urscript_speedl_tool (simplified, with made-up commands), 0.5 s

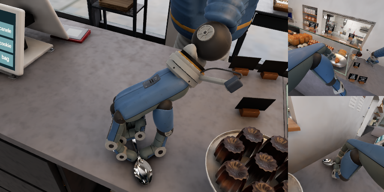R 8 488 290, -4 93 -35, -99 -8 -12, 0, tips 30 58 176, 33 89 179, 11 71 104, -19 69 92. L 693 241 721, -70 68 -22, -22 9 97, 154, tips 26 17 196, 37 -167 199, 7 -168 200, -22 -169 194. Camera 1462, 3 70 72, 100 -5 0

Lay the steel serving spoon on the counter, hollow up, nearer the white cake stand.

right: speedl(in_tool([0.007, 0.001, -0.032, 0.00, 0.00, 0.00]), a=5)
right: rq_move(225)
right: set_thumb([0.000, -0.024, 0.002])
right: set_index([-0.003, 0.029, -0.001])
right: set_middle([-0.002, -0.002, 0.027])
right: set_ring([0.000, -0.006, 0.025])
left: speedl(in_tool([0.000, -0.001, 0.000, 0.00, 0.00, 0.00]), a=5)
left: rq_move(0)
left: set_thumb([0.000, 0.000, 0.000])
left: set_index([0.000, 0.000, 0.000])
left: set_middle([0.000, 0.000, 0.000])
left: set_ring([0.000, 0.000, 0.000])
